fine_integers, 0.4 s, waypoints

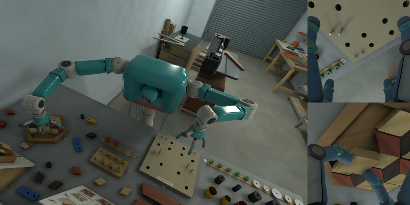R 507 -517 62, 0 0 -100, -92 -38 0, 27, tips 0 -20 112, 98 0 106, 0 20 111, -94 0 111. L 389 308 238, 0 0 -100, 0 -100 0, 126, tips 0 73 123, 73 0 123, 0 -73 123, -73 0 123. Base. Camera 923 103 893, -75 -6 -66, -25 95 19
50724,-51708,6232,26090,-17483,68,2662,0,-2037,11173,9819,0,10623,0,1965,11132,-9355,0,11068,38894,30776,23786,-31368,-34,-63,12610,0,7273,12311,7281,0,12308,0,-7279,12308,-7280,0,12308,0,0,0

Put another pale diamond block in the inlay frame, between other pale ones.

50672,-51800,6088,26009,-17594,58,1180,0,-783,10352,9858,0,10581,0,235,9999,-9444,0,10973,38877,30776,23792,-31368,-34,-62,12610,0,7274,12311,7282,0,12307,0,-7281,12308,-7281,0,12308,0,-4,2
